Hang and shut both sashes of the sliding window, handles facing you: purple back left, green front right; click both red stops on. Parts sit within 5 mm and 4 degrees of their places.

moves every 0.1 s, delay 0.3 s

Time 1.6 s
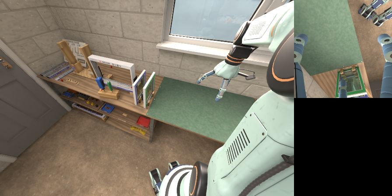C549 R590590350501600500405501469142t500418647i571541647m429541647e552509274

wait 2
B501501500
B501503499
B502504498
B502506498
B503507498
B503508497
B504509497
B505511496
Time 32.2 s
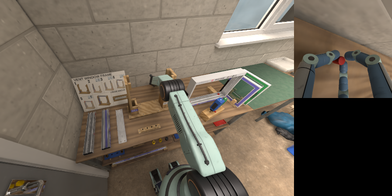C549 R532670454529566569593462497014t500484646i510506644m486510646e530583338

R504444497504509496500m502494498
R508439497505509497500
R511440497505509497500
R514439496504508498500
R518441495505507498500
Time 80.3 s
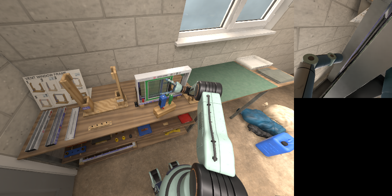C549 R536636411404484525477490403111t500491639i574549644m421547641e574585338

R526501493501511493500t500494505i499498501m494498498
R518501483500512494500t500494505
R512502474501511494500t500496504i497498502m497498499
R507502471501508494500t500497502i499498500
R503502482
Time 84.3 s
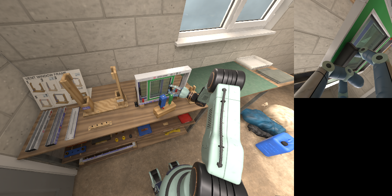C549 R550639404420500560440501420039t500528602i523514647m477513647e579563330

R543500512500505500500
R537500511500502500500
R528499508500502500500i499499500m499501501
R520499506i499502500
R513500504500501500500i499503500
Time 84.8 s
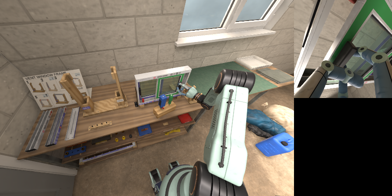C549 R571639410435500576424501435037t500528602i523512646m478513646e586563327

R507500502i499503500
R504500500500501500500i500499500m501498499
R502500500i500494499m501494498
Ri499490498m501491497
R501500499i497495498m501492498
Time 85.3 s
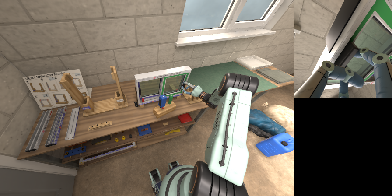C549 R581639413436500577423500436041t500528602i523517647m477516647e591567326

R500500496i500498500m500498500
R499500491t500499501i501503501m499503501
R499499478t500497502i504504501m497504501
R499497467500501500500t500494505i505505500m495505500
R498495461497505499500t500474526i508503500m493503500
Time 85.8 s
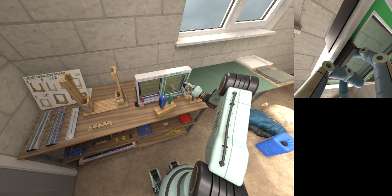C549 R580639412436500577423500436039t500528602i523515647m476514646e591566326

R495492460493510497500t500467532i503499499m497500499
R487489469488518495500t500465529i499496499m501497499
R480488479484524494500t500471518i496496500m503496500
R476487483481527493500t500480510i497497500m503497500
R476485483480527494500t500488505
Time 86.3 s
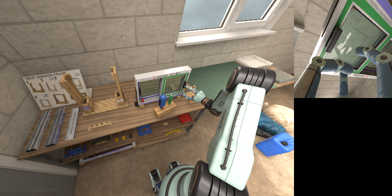C549 R580637395444505583417499444034t500505626i530520647m471519647e590553320

R475483479479525496500t500492503
R473481477477522498500
R471480475477517501500
R468480474477512504500
R463480475477508507500
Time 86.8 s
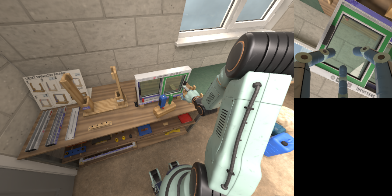C549 R570630385490540591401498490043t500473646i526516647m474515647e561523302

R457480475476505508500
R451483475477503508500
R445487477478503508500
R440495483480503508500
R439504489483503510500
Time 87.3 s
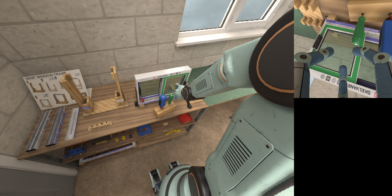C549 R552621370503575566401492513044t500470647i526515647m474515647e546508271

R441515496485505513500
R444524502487506514500
R449532509490507514500
R454539516493508512500
R460544522495508509500
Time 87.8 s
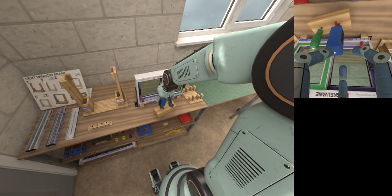C549 R521621361492593537405482525044t500470647i526515647m474515647e543508272

R465546526497507507500
R471544531499505505500
R478540534500503503500
R485530530
R491519522
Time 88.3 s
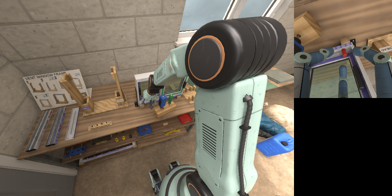C549 R498642369480594527414470542044t500470647i526515647m474515647e533520296

R496509512
hold
hold
hold
R501507505500501500500
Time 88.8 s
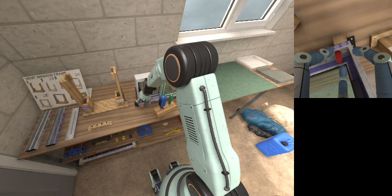C549 R490656381478594527416468544044t500470647i526515647m474515647e527533310

R502514509500502500500
R502514507
R501509502
R502508498
R503510495
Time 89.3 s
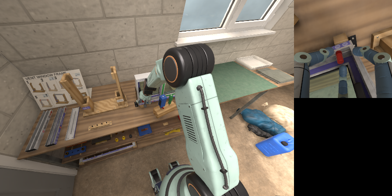C549 R491659383478594527417468545044t500470647i526515647m474515647e526535313

R503513494
R502516495
R502518495m503494501
R502520494m504492502
R501519494m504487503
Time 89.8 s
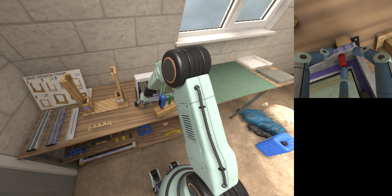C549 R492662383478593529417466545047t500470647i526515647m472521646e526537314

R500518494m505483503
R499518495m507480502
R500518495m509477501
Rm511475500
R499517497m512473499
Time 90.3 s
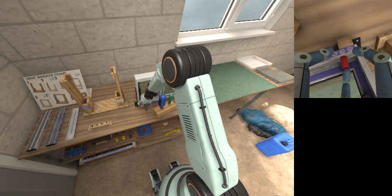C549 R493663382478592533418465544052t500470647i526515647m469528646e526536314

R498511501m514471498
R496505506m515470496
R496499507m516473495
R496494504m512475493
R497488497m510481493
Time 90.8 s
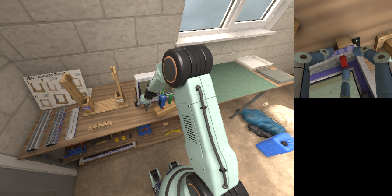C549 R492662382478592533417464544050t500470647i526515647m470524649e526535313

R497484493498499500500m500501499
R499489494m491513503
Rm490516504
Rm493512502
Rm497507501
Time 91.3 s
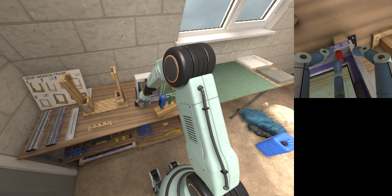C549 R490657382478593528417467545035t500470647i526515647m484497643e526533311

R500499498
R503495495
R507489491499500500500
R512480486498502500500
R516469483497504501500
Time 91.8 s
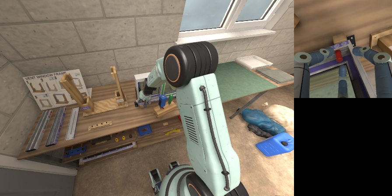C549 R490656381478594527417467545043t500471647i526515647m474514647e527533310

R520458487495507502500
R522450493494509503500
R523448499494511502500
R525449502494512501500
R530452507494513499500
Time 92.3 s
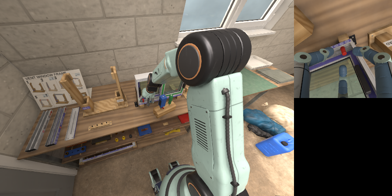C549 R498642375478594525420468551044t500471647i526515647m474515647e533522300

R535455512495513497500
R539461516496513495500
R542464518496513495500
R543466519497513494500
R543467519498512494500
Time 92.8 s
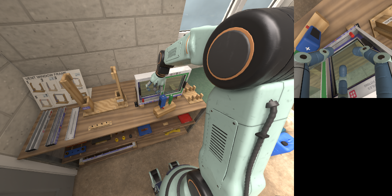C549 R513615377482596520434473571044t500470647i526515647m474515647e540515288

R543468518498513494500
R542469517498513494500
R534475514499510494500
R524482510499507495500
R512491505
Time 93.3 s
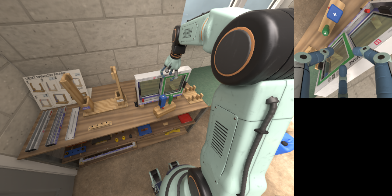C549 R537595387496598517452483586044t500470647i526515647m474515647e544516291

R503498502500501499500
R500500500
hold
hold
B505496500
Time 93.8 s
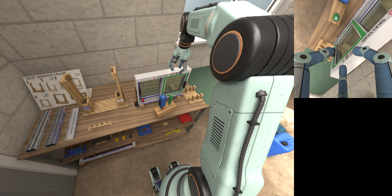C549 R549587391504599515461488591044t500470647i526515647m474515647e546518295

B514489500
B524482500
B532476500
B538471500
B541469500
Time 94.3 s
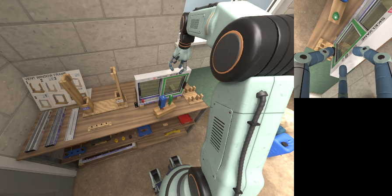C548 R549586392505599516461487591044t500470647i526515647m474515647e547518296

B542468500
B540469500
B536472500
B530478500
B521484500
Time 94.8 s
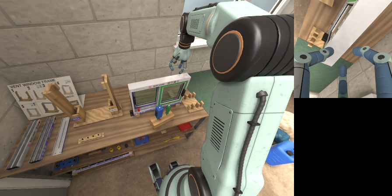C549 R549587391505599515461488591044t500470647i526515647m474515647e546518295

B512491500
hold
hold
hold
hold
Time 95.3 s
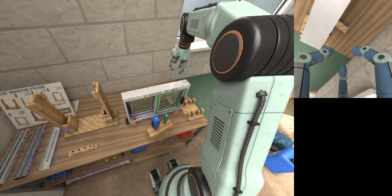C549 R549588391505599515461488591044t500470647i526515647m474515647e546518294

hold
hold
hold
R498510507497500499500
R496523515494499498500
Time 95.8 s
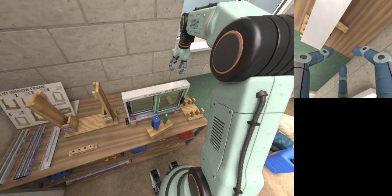C549 R549587391505599515461488591044t500470647i526515647m474515647e546518295

R494538523491499497500
R494548526489499497500
R495554520488500497500
R498557512487500496500
R500558505486500495500
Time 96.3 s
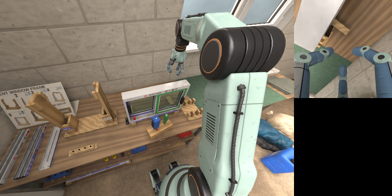C549 R547597397507599507460496592044t500470647i526515647m474515647e545525306

R502558499486500496500
R506555487487498497500
R509549477488497498500
R510544474492497499500
R508540478497498499500
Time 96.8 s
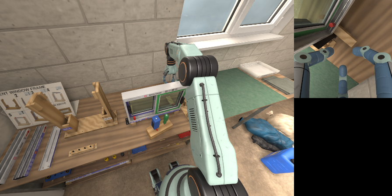C549 R547628402515597481461523589044t500470647i526515647m474515647e543551328

R505532483
R503522489500500500500
R502511494
hold
hold
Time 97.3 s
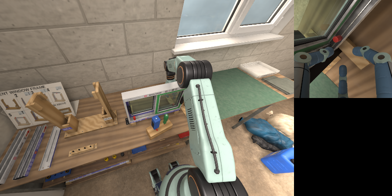C549 R551651390518594470458535584044t500471647i526515647m474515647e544554330

R501507497
R501514495
R501514495
R501511496
R501509498
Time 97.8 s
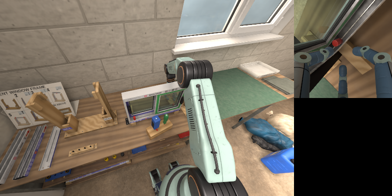C549 R552655388518594470458535584044t500470647i526515647m474515647e544554330

R500508501
R500508503
R500508503
R500509504
R500513504
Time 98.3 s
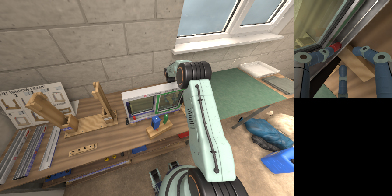C549 R552662386518594470458535584044t500470647i526515647m474515647e544556332

R500516504
R501518503t500507499
R502517503t500509499
R502516503t500512499
R502516503t500515499
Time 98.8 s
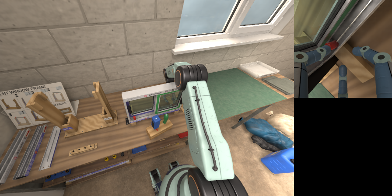C549 R552664389519593468459537583048t500463647i526515647m474515647e544561334

R502514502t500517499
R502508499t500519498
R503502495t500521497
R503495493t500520496
R502488495t500517496
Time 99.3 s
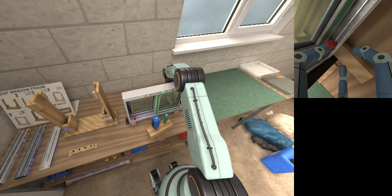C549 R551664390520592466459539583050t500460648i526515647m474515647e543564336

R499479501t500508498
R498475506t500493502
R499484506t500489502
R500495502t500490502
hold
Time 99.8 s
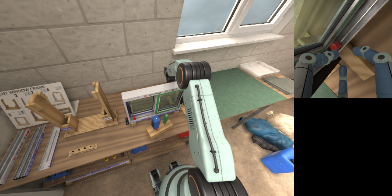C549 R552658387518593469458536584036t500482644i526515647m474515647e544556331

hold
Rt500499500
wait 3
R500501499
hold
R500500500
hold
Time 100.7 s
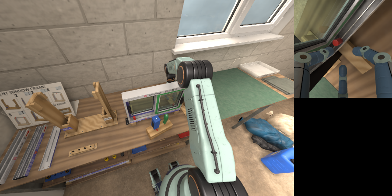C549 R552654388518594470458535584044t500470647i526515647m474515647e544554330

R499495503t500490500i508505500m491505500
R497486507
R495475513
R493464521501501500500
R491454525505502501500
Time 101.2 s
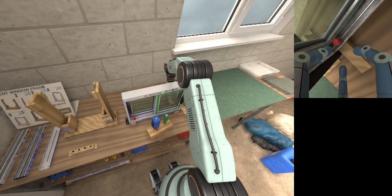C549 R551652389518594470458535584053t500465647i530518647m470517647e544554330

R490448524511502503500
R493443518514502503500
R496439508515501504500
R499437499516500505500
R502438490516500505500
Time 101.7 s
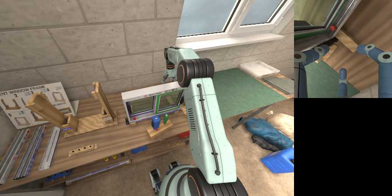C549 R547629401515597480459524588063t500460647i534520647m466520647e543552329

R505441480514500504500
R509444470513501504500
R509455467510502504500
R508468471508501503500
R505483482504500501500
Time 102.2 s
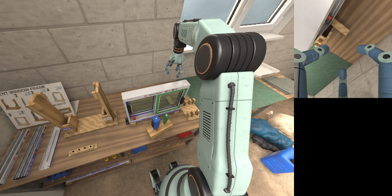C549 R547596397506599509459495591063t500460647i534520647m465520647e545527308

R502493493501501500500
R500499500
hold
hold
hold
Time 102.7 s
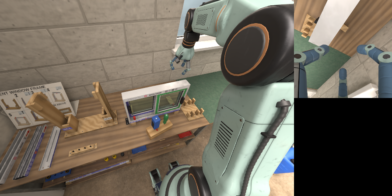C549 R550583387503598519461483591063t500460647i534520647m465520647e547514288

hold
hold
hold
hold
hold
